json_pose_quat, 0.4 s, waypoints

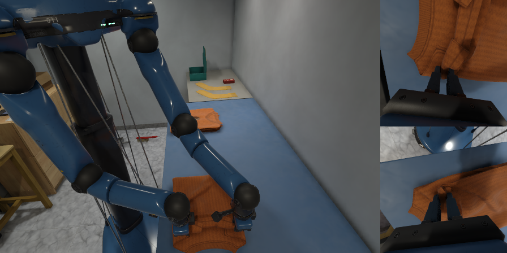R 438 -9 817, -20 22 -96, -66 69 29, 19. L 590 124 817, -14 15 -98, -67 71 20, 19. Base. Camera 764 -283 1528, -57 62 -54, 75 65 -6
{"right": {"position": [0.438, -0.009, 0.817], "rotation": [0.053, 0.367, -0.918, -0.138], "gripper": 0.019}, "left": {"position": [0.590, 0.124, 0.817], "rotation": [0.036, 0.367, -0.925, -0.095], "gripper": 0.019}, "base": [0.000, 0.000, 0.000]}

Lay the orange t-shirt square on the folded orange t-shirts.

{"right": {"position": [0.489, -0.061, 0.818], "rotation": [-0.006, 0.367, -0.930, 0.009]}, "left": {"position": [0.634, 0.079, 0.818], "rotation": [-0.018, 0.369, -0.928, 0.044]}}
